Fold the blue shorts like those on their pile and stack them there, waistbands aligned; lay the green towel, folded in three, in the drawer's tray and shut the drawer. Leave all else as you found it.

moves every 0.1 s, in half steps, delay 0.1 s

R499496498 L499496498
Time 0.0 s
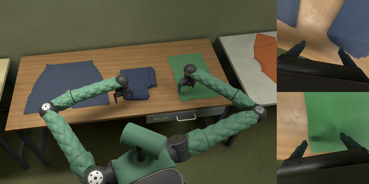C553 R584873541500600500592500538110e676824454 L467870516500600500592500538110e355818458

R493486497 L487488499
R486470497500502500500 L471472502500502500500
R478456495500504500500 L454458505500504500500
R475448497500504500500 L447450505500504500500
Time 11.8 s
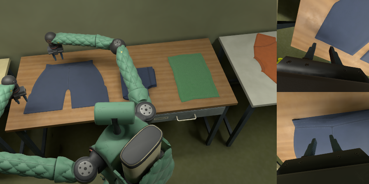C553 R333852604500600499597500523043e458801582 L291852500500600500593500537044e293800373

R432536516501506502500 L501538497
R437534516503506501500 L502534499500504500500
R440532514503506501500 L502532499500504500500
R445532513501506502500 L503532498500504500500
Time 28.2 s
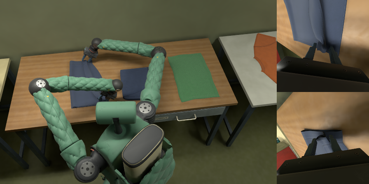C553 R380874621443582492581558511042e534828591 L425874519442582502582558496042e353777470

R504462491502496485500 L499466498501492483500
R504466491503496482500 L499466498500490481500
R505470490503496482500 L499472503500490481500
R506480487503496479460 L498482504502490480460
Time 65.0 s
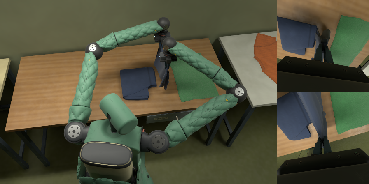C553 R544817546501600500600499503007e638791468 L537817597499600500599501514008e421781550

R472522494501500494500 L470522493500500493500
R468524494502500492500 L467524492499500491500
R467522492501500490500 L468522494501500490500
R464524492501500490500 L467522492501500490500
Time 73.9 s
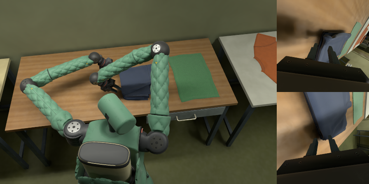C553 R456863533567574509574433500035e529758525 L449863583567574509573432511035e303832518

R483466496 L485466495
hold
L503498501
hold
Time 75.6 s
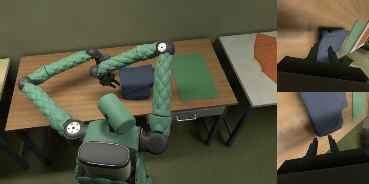C553 R457849533558582506582442500035e536749518 L445851581560580507579440509035e303826517

R536444508492506524500 L497450483498508520500
R543444513496506524500 L498448482498508523500
R549446514499506522500 L502448480499508524500
R556448517501506521500e591510472 L504448476500508523500
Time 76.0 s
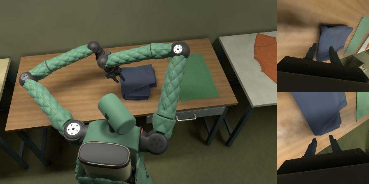C553 R464837535543590500590457499042e557749513 L444841578548588503588452505042e307818521

R562448520501506521500e597514467 L504448476502508525500
R567448524502506522500e598520465 L506450475502508525500
R570452525502504522500e598528465 L507452474502508525500
R574456527501504521500e595532464 L509454473502510525500
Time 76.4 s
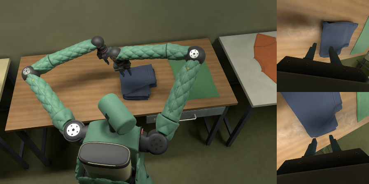C553 R477827540528596499596472495042e578750505 L445831573532595501595468499042e314808525

R577460529501506521500e593538463 L511456472500510523500
R577466529503506520500e585540463 L512460471500508523500
R576470528502504518500e579542465 L514462473499506522500
R576474528502504518500e573544466 L514464473501506521500
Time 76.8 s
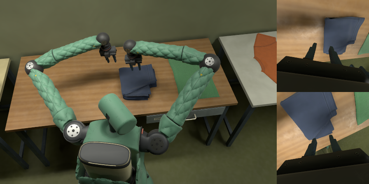C553 R491820546515599499598485492042e598756496 L447823569518598500598482494042e321799529

R575480529502504518500e567544468 L513468475500506519500
R569486528502504515500e556542472 L515474474502506518500
R563490525500504512500e546538479 L512478478501506516500
R537494514500502507500 L508486486
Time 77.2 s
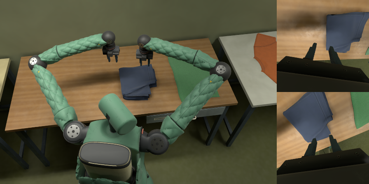C553 R508816553502600500599498488042e613764487 L450817563502600501599498489042e329791532

R514496503
hold
hold
hold
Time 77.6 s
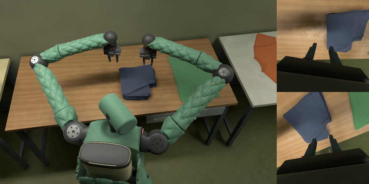C553 R511816554500600500599500488042e617767485 L450816562500600500599500488042e331789533

hold
L502498499
hold
hold
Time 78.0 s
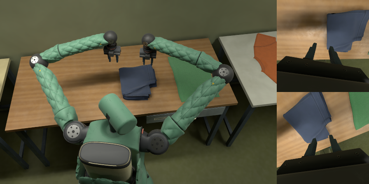C553 R511816554500600500599500488042e616767485 L451816562500600500599500488042e331789533

hold
B500499500
B499495501
B498489502
B498482504
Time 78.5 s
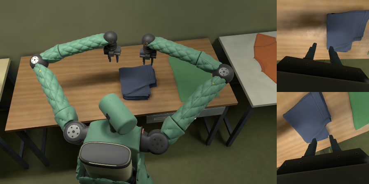C553 R511816554500600500599500488042e617767484 L451816562500600500599500488042e332789533

B497476505
B496470506
R503498498 B495466507
B495460509
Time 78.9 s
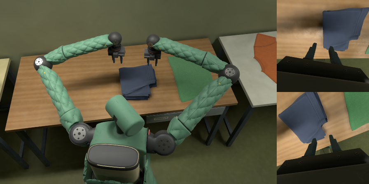C553 R520816552500600500599500489042e625767484 L459816559500600500599500489042e340789529

B494454510
B493449511
B493446511
B493442512
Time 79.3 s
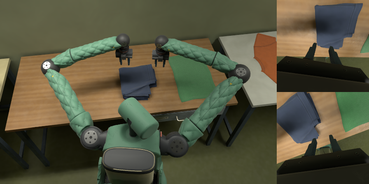C553 R534816549500600500600500492042e640767484 L473816554500600500600500492042e354789521

B492438513
B492436513
B491432514
B491429515
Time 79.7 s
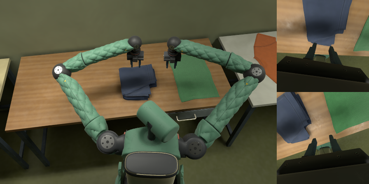C553 R554816546500600500600500496042e662767485 L493816549500600500600500496042e374789511

B491429515
B491427515
B491427516
B491429515
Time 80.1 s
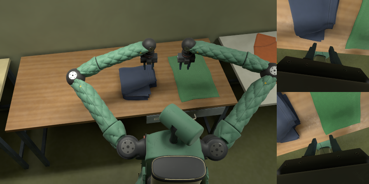C553 R573816543500600500600500500042e687767486 L512816543500600500600500500042e398789500

B491429515
B491428515
B491430515
B491433514
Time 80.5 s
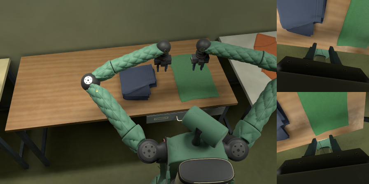C553 R599816540500600500600500505042e711767489 L538816538500600500600500505042e422789490

B492437513
B493440512
B493443512
B493446512
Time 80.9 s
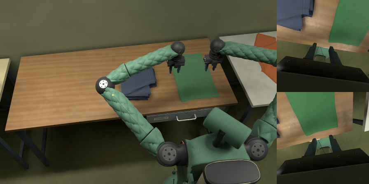C553 R619816539500600500600500509042e734767492 L558816535500600500600500509042e445789482

B494453510
B494457509
B495462508
B496467507
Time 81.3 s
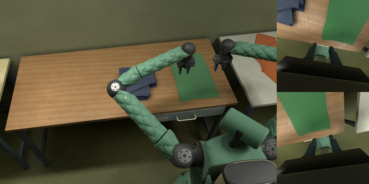C553 R634816539500600500599500511042e751767496 L573816532500600500599500511042e462789477

B497473506
B497479505
B498485503
B498491502
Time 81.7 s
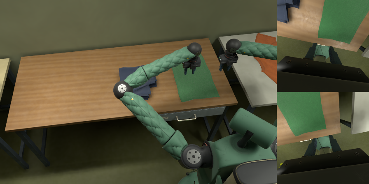C553 R642816539500600500599500513042e760767498 L581816532500600500599500513042e472789474

hold
hold
hold
hold
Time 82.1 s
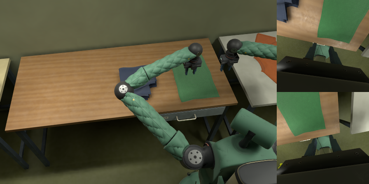C553 R643816539500600500599500513042e762767498 L582816531500600500599500513042e474789473

hold
hold
hold
hold
R496506519 L496506519
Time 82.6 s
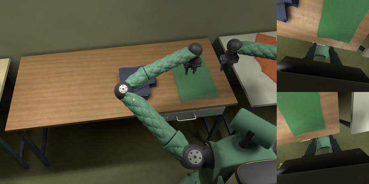C553 R643816539500600500599500513042e762767498 L582816531500600500599500513042e474789473

R492516540 L492516540
R488522557 L492524555
R488524560e468516532 L491524557
R488524560e467514530 L491524560
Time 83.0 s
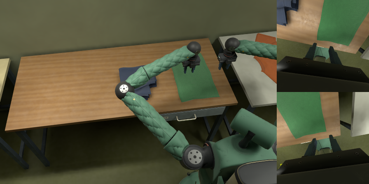C553 R642818544500600500599500513042e759769502 L581818537500600500599500513042e475791475

R489524561e465520534 L489524561
R488526567e461522536 L488528567
R486530572e458524538 L488530571
R486534575e454528540 L488534576
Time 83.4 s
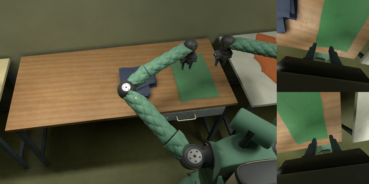C553 R639824558500600499599500513042e754771507 L579824550500600500599500513042e478795480

R484534576e452526540 L488534576
R485536578 L488536578
R486536580 L488534578e534522535
R485538582 L487538581e537522536
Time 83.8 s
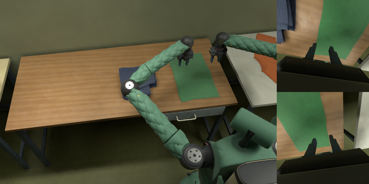C553 R635832576500600499599500513042e746776513 L576833568500600500599500513042e483799485

R484538583 L488540583
R485540582 L487540581
R486540580 L489540580
R486540580e432538538 L487540581
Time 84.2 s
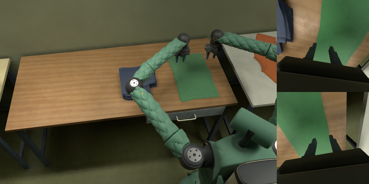C553 R632841594500600499599500513042e736782520 L573841586500600499599500513042e490802492

R486540580 L488540578
R485538578 L488540576
R487540574 L489540573502498499500
R488540571 L491538572
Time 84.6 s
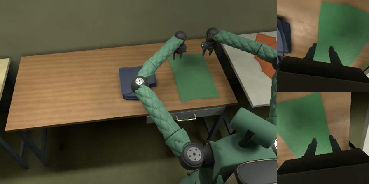C553 R629850611500600499599500513042e724788526 L570851603500600499599500513042e498807499

R490540570 L490538570
R489538566 L490538567501500502500
R490534563 L493534564
R489532559 L494532558
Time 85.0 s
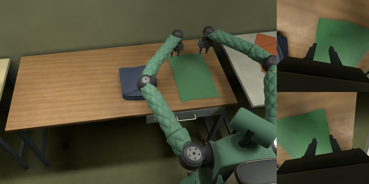C553 R627858624500600499599500513042e713796531 L568858616501600499599499514042e508812505

R491530553e411548520 L492532552
R492530547502498499500 L492528547
R493524542 L495524541
R495516527 L497514525
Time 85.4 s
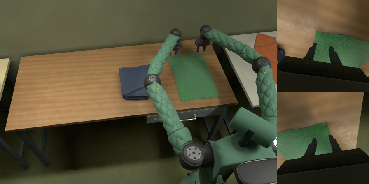C553 R625866637500600499599500514042e700803534 L566866628500600499599500514042e519816511

hold
hold
hold
hold
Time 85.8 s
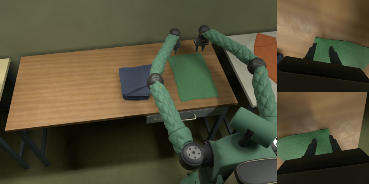C553 R624869642500600500599500514042e695805535 L565869633500600500599500514042e523817512

hold
L502500499
L500498500
hold
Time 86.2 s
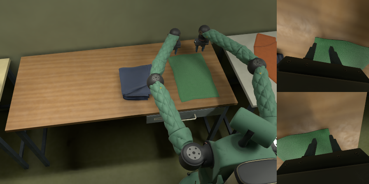C553 R624869642500600500599500514042e695806535 L565869633500600500599500514042e524817512

hold
hold
hold
R500508500 L501508497
R499520503 L499520498
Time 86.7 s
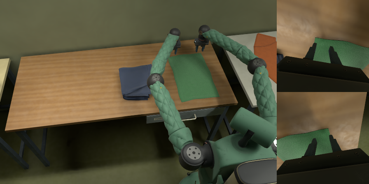C553 R624869642500600500599500514042e695805535 L565869634500600500599500514042e524817513

R498530504 L497530499
R496534505 L498532501
R496530505 L500530500
R498524504501502502500 L499524498
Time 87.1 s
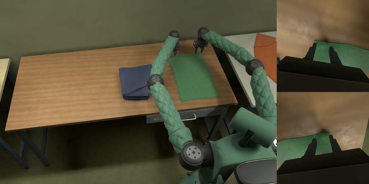C553 R623875643500600500599500514042e693809536 L565875634500600500599500514042e524820513

R500512500 L499512498
hold
hold
hold
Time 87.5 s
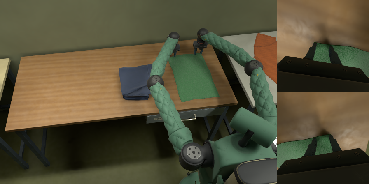C553 R623879644500600500599500513042e692811536 L565879635500600500599500514042e524822513

R501498497
R501500497 L501500497
R501502497 L501502497
R502504496 L501504497
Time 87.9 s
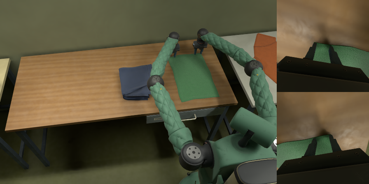C553 R623879644500600500599500513042e692812536 L565879634500600500599500514042e524822513

R502504496 L501504497
R502504496 L500504496
R501504497 L501504497
R501504497 L501504497
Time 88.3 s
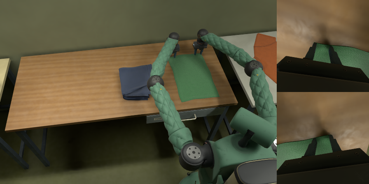C553 R623880644499600500599501513042e692812536 L565880634500600500599500514042e524823513

hold
L501504497
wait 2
R501504497500500500493 L501504497500500500494
R498504497 L503504498
R495504496502500499490 L506504499500500500490
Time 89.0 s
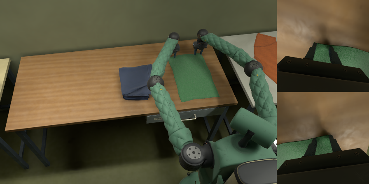C553 R623880644499600500599501513042e692813536 L565880634500600500599500514042e524823513

R495504496 L506504499
R498504497500500500493 L505504497500500500493
R495504496 L505504497
R498502497500500500496 L503504498500500500496
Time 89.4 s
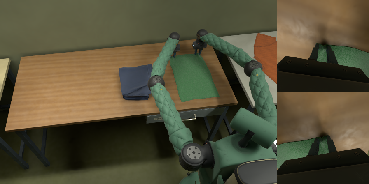C553 R622880644500600500599500513025e691813536 L566880635500600500599500514025e525823513

R495504496 L506504499
R495504496500500500494 L505504497501500502494
R495502496 L505504497
R495502496500500500492 L506504499500500500492
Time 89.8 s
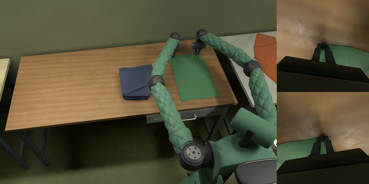C553 R621880644499600500599501513016e690813536 L567880635500600500599500514016e526823514

R490504495500500500492 L512504500500500500492
R491504496 L511504498
R492502495500500500495 L508504497500500500500
hold
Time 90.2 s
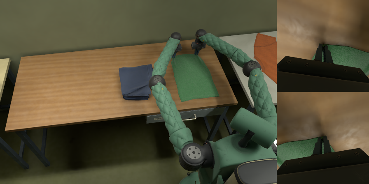C553 R619880643499600500599500513006e689813536 L569880635500600501599500514006e527823514

R500504496
hold
hold
R501492494503498498500 L503492493503500501500
R501482490506498499500 L503482489504500500500
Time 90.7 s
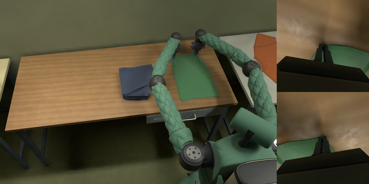C553 R619880643500600500599500513004e689813536 L569880635500600500599500514006e527823514

R502470485508498502500 L502470485507500500500
R504462481509500504500 L501462483510500501500
R504458476510500501500 L503460479512500500500
R503460475510500501500 L503464475510500501500
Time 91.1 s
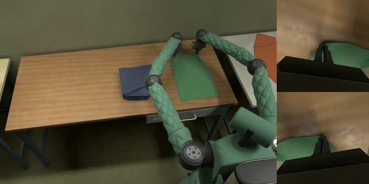C553 R619875641499600506599500514004e696808535 L569874633499600506599500514006e521820512

R504462472511500503500 L505462473511500503500
R507460470512500504500 L505460471513500501500
R507458465513500501500 L505460466513500501500
R504456462513500501500 L503460463513500501500
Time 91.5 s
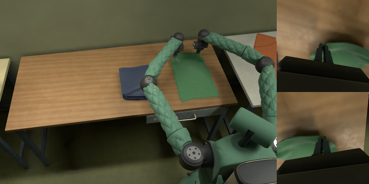C553 R620867635498599515599500514004e706801533 L570867627498599515599500514006e512816507

R504456457514500503500 L505458459514500500500
R506458456514500503500 L507458458514500500500
R508460453515500502500e535472485 L507462455515500502500
R508460448515500502500 L508462453515500502500
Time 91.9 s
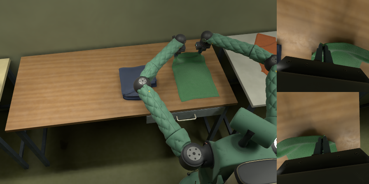C553 R621859627497597525599500514004e717793530 L571859619497597525599500514006e502812501

R508462445515500502500 L507462446515500502495
R510466444515500502500 L508464445515500502500
R508470441518500503500 L509472443515500502500
R508476438517500504500 L509476443517500501500
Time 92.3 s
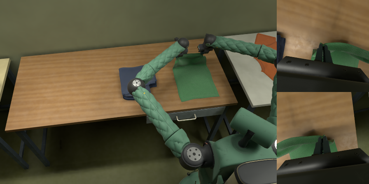C553 R623852616495593537599500514004e728785524 L573852608495593536599500514004e492808495

R509490440515500502500 L508490441517500501500
R509502443515500502500 L507502444515500502500
R505506464e511500495 L504506465508500502500
R502502485 L503502486
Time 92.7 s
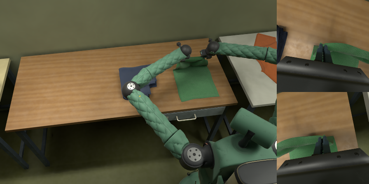C553 R624851604494588547599500514004e738781519 L574851597494588547599500514004e484807488

hold
hold
hold
hold
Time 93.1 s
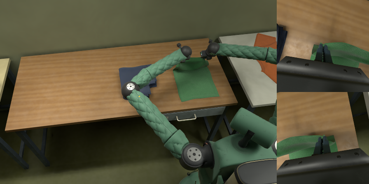C553 R624851604494588547599500514004e738780518 L574852597494588547599500514004e483807487

L500494496
L500494496
hold
hold
